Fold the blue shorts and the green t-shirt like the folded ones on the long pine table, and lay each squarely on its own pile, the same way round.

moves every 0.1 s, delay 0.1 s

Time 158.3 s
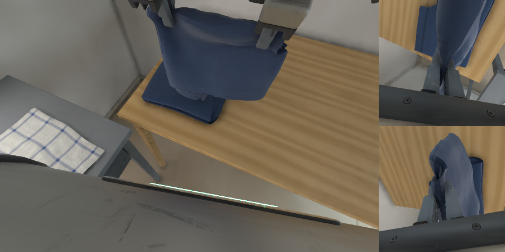C562 R539549319514593534466537414011e597485274 L494549337514593535466537414008e416512309 E510562

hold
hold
R499500517503500499500 L499500517503500499500
R498500534505500498500 L497499534505500498500
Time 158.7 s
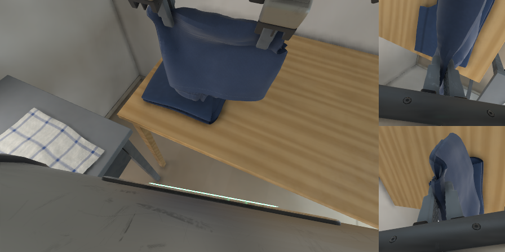C562 R539549320514593535466537414011e597485274 L494549337514593535466538414008e416512309 E510562

R497500543506500497500 L495500543506499498500
R497500544507499497500 L496500543507499498500
R497499542508499498500 L496499542507500498500
R497499542508500498500 L497498541507500497500
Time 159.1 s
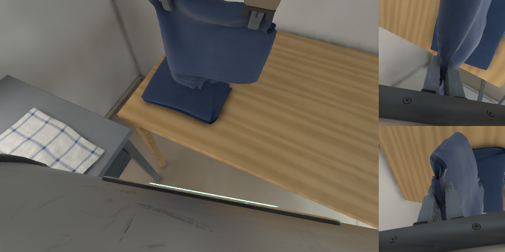C562 R538549338517589543468546417011e591487279 L493550355517589543468546417008e416514310 E510562

R498499542507500498500e483504511 L498499541507500497500e503503502
R500500541507499498500 L499500540507500498500e506501503
R502500539507499497500 L501499539507499498500
R504501538507500497500 L502500538507499498500
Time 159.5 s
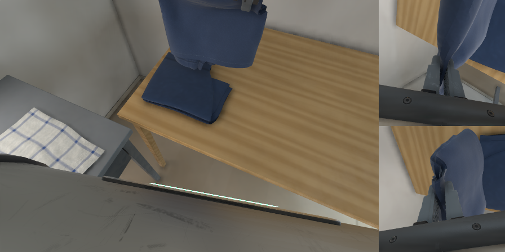C562 R537549355519584551470554422011e585489285 L492550372520584551470554422008e418516311 E510562

R504502540507500498500 L504501540507500498500
R506503542507500498500 L506503542507500497500
R508505543506500498500 L507505542506500497500
R509506543506500498500 L508506541506500498500
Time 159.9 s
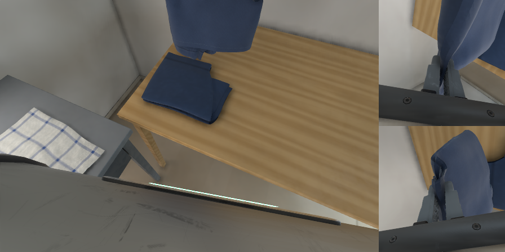C562 R539551372522579558472562427011e578495290 L494551390522578558472562427008e424519314 E510562

R508508539506500498500 L508507538507500498500
R507509534507500497500 L507509534507500498500
R505510526507500497500 L505510525506500498500
R504510517506500498500 L503510517506500498500
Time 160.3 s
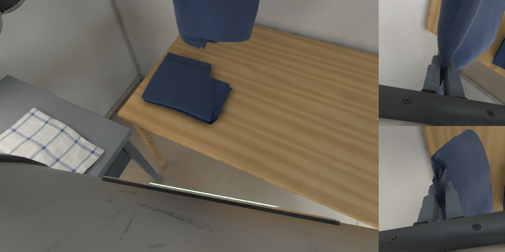C562 R542555388525573564474569432011e571503294 L497555405524573564474569432008e434522317 E510562

R502513507504500499500 L502512507504500498500e500506500
R500516500 L500516499e494505499
R498520495 L498520494
R497522492 L496523492
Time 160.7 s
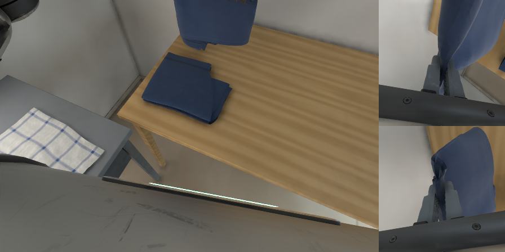C562 R542561390526570567475572435011e569507296 L497561407525570567475572435008e435525317 E510562

R497523490 L496522491
R497520490 L496520490
R496516488 L496516488
R494514486 L494514486
